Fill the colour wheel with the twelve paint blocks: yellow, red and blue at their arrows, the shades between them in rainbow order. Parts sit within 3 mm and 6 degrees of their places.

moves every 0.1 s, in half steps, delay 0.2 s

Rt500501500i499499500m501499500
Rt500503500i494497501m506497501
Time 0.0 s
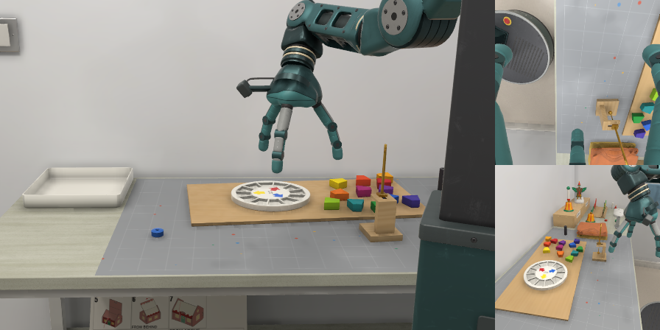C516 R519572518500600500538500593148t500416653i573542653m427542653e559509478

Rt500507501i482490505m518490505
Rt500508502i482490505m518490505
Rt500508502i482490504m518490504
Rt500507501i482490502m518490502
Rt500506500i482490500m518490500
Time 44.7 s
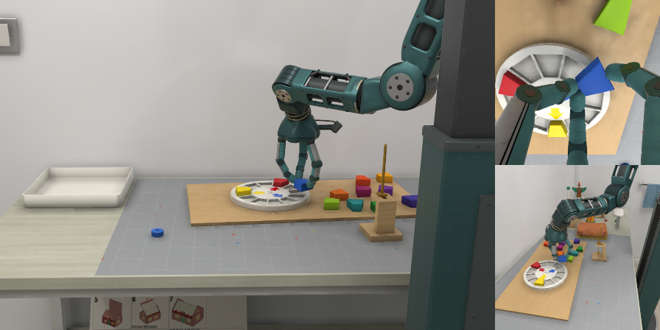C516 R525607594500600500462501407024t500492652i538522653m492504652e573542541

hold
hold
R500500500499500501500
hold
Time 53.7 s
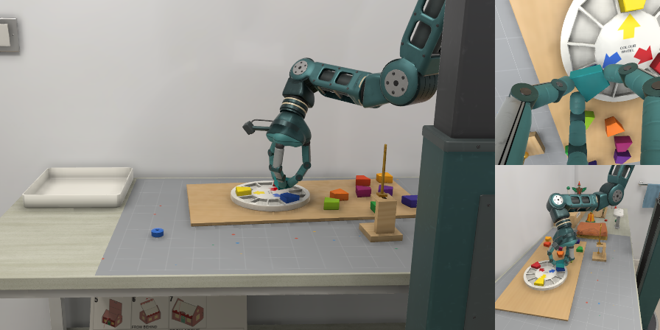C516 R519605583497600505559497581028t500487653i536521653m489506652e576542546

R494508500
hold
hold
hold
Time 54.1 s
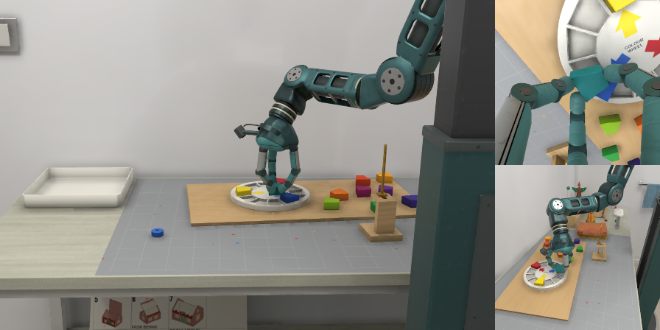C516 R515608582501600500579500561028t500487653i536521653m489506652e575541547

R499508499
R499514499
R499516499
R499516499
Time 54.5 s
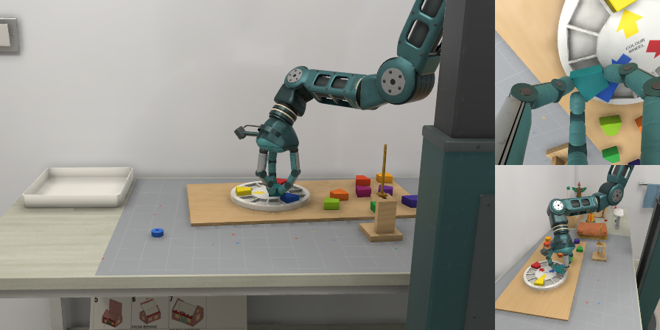C516 R515609582500600500579500562028t500487653i536521653m489506652e575541547

R500514500
R499512501
R500510500
R500510500
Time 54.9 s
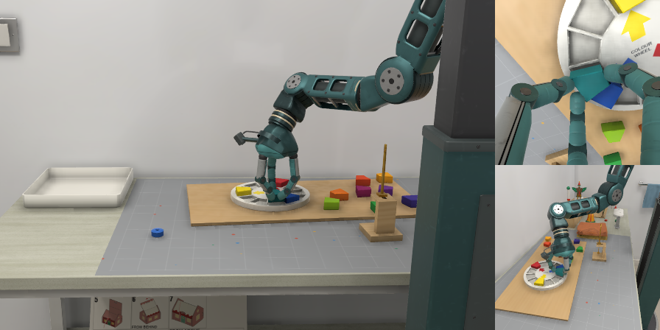C516 R515612582500600500579500562028t500487653i536521653m489506652e574541547

R500510500
R500508500
R500504500
hold
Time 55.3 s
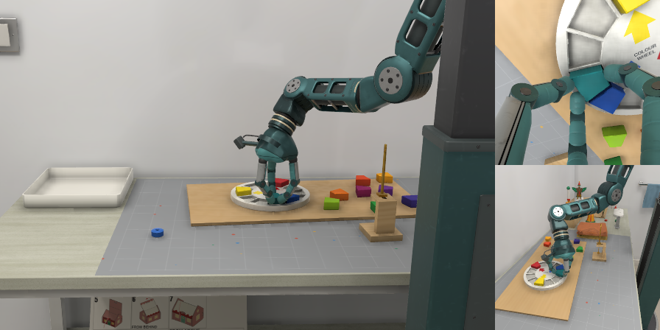C516 R515615582500600500579500562028t500487653i536521653m489506652e574541548

hold
Rt500495499i507504500m496502499
Ri509505501m496502500
Rm496502500
Rt500496500i507504500m496502500
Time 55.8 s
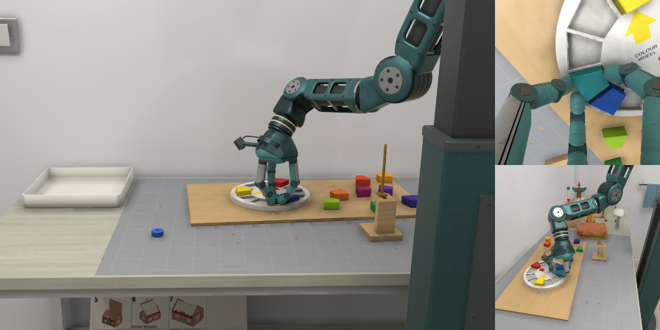C516 R515615582500600500579500562029t500487652i537521653m489506652e574541548

Rt500498501i504502499m498501500
Rt500500501i501500499
Rm500500501
hold
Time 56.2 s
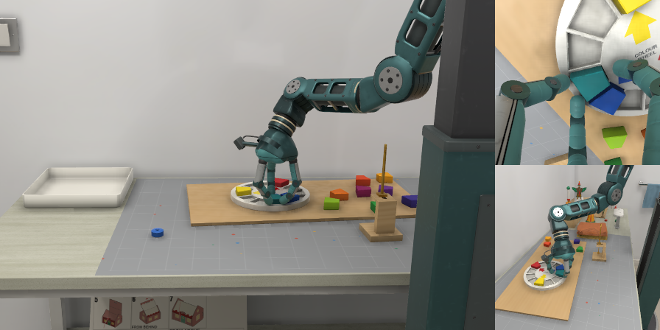C516 R515615582500600500579500562044t500481652i546527653m484509651e574541548

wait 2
R500486500t500489500i481489500m490505500
R501472499499502501500t500483500i485491500m486508500
R504466499t500483499i490494499m485509500
R514468503500504500500
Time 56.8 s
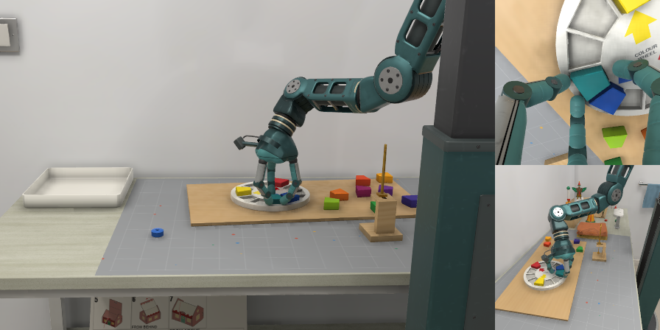C516 R515614582500600500579500562043t500480653i542524653m483510652e574541547

R541476515500514500500t500496500
R571486527500526500500
R602496538500536500500
R619498544500542500500
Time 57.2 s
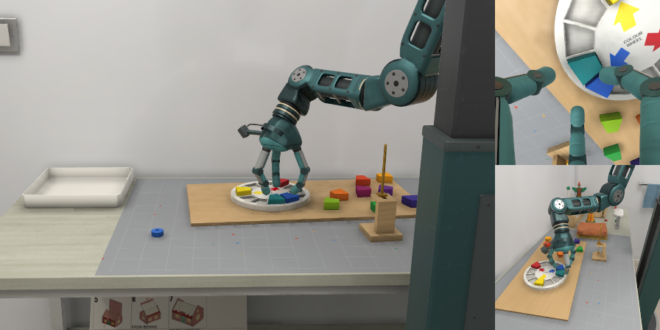C516 R518608583500600500582500558057t500463652i532518652m468518652e578542545

R626500548500544500500
R626502548500544497500
R628502549500544497500
R628502549500544497500
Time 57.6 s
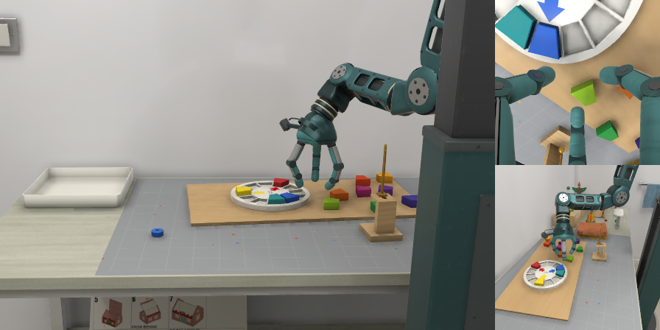C516 R541607591499600500594502533058t500463653i532518652m468519652e589545539

R629502551501546499500
R629506548500544497500
R621510545500542497500
R605516541500536497500
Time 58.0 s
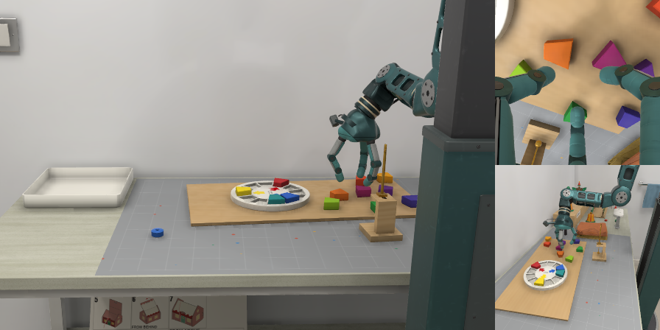C516 R567607601499600499600501502058t500463653i532518652m468519652e595546536

R572516529501526499500
R541514518501514499500
R516508507500506497500
hold
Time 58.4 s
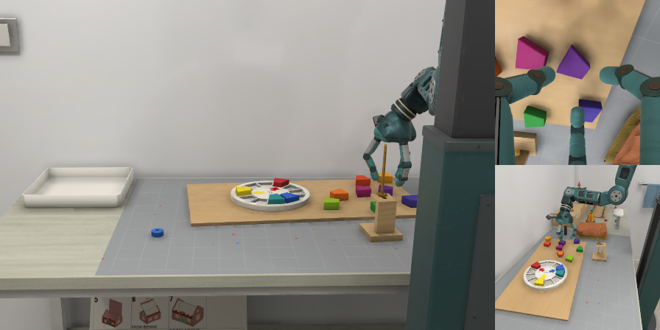C516 R588610609499600499597501476058t500463653i532518652m468519652e598545540

R500500500501500499500
hold
R500500500
Rt500490500i496498501m505497500
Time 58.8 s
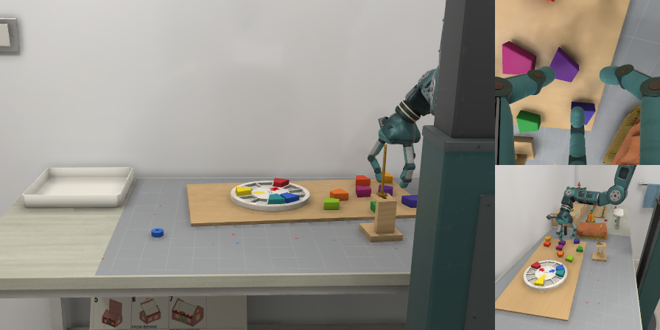C516 R591611610500600500597500474058t500463653i532518652m468519652e598545540

Rt500489500m503498501
Rt500489500m503498501
Rt500491500i496498501m503498501
Rm504498501
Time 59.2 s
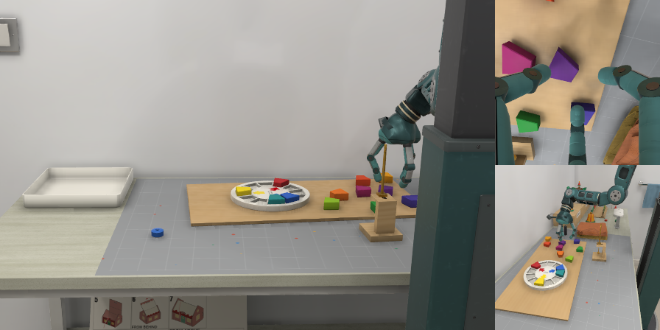C516 R591611610500600500597500474059t500455653i530517653m470517653e598545540

Ri496498501
Ri496498501m504498501
Rm504498501
Ri496498501
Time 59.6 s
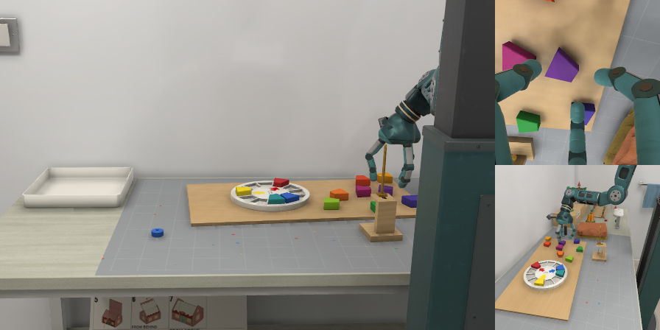C516 R591611610500600500597500474059t500447653i526515654m474515654e598545540

Ri496498500m504498500
Ri495497500m505497500
Ri494497499m505497499
Ri494497499m506497499
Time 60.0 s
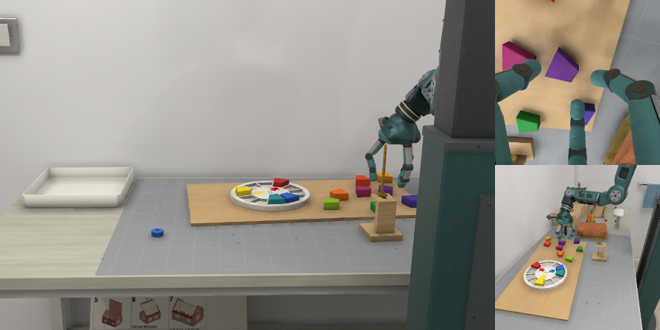C516 R591611610500600500597500474053t500447653i522513655m477513655e598545540

Ri494497499m506497499
R501506501i494497499m506497499
R504514501i495497499m506497499
R504522501i497498499m504498499
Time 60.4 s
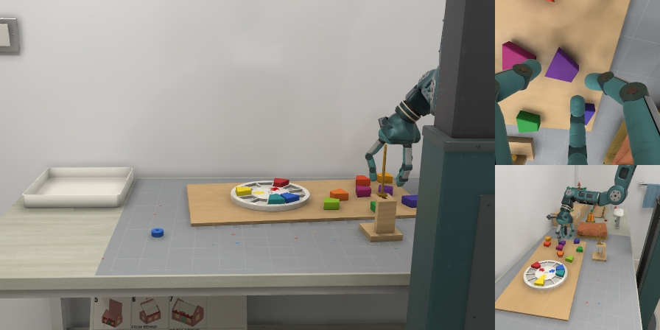C516 R591611610500600500597500474043t500447653i515509654m484509654e598545540

R501526501
R501520501
R500514500
hold
